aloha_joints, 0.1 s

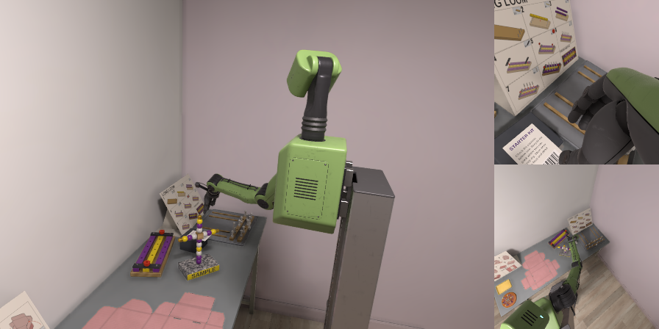R joints 27 32 63 -66 70, 586 -518 245, 22 6 -97, 27 -96 0, 34, tips 15 22 124, 23 71 125, 6 71 125, -10 40 66. Torso joints 919. Base. Camera -9 811 895, 27 -93 -26, -95 -29 6
[0.476, 0.560, 1.097, -1.146, 1.219, 0.36, 0.015, 0.022, 0.124, 0.023, 0.071, 0.125, 0.006, 0.071, 0.125, -0.010, 0.040, 0.066, 0.919, 0.000, 0.000, 0.000]

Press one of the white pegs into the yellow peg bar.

[0.480, 0.557, 1.096, -1.149, 1.216, 0.36, 0.015, 0.022, 0.124, 0.023, 0.071, 0.125, 0.006, 0.071, 0.125, -0.010, 0.040, 0.066, 0.919, 0.000, 0.000, -0.024]
